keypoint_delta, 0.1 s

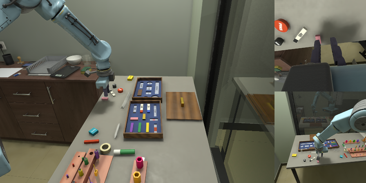R -170 430 766, 0 100 0, -10 0 -99, 22. Camera 486, -3 50 87, 100 6 0

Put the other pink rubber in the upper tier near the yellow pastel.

R484502520500500501500500501
